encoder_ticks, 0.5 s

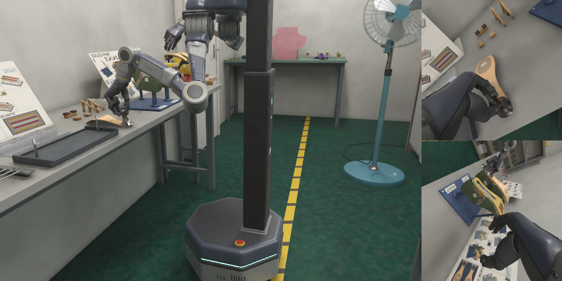R joints 77 79 -59 96 111 -85 -81, 464 -309 1124, 51 0 -86, -1 100 0, 58, tips 15 10 124, 24 84 125, 7 84 126, -10 40 66, -21 39 59. L joints 98 41 -80 116 45 -90 2, 369 356 909, -19 -1 -98, -98 0 19, 14, tips 15 -31 124, 24 -60 126, 6 -61 125, -10 -41 58, -21 -40 53. Torso joints 599. Base. Camera -380 1421 1203, 31 -89 -32, -95 -32 -3
2929,2950,1372,3139,3311,1086,1131,58,15,10,124,24,84,125,7,84,126,-10,40,66,-21,39,59,3166,2509,1143,3371,2557,1023,2074,14,15,-31,124,24,-60,126,6,-61,125,-10,-41,58,-21,-40,53,599,0,0,2048

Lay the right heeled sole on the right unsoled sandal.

2930,2949,1371,3140,3310,1086,1130,59,15,11,124,24,83,125,6,84,126,-10,40,66,-21,39,59,3014,2597,1271,3472,2625,896,2250,0,18,-51,118,22,-48,121,6,-52,121,-10,-42,56,-21,-41,52,599,0,0,2048
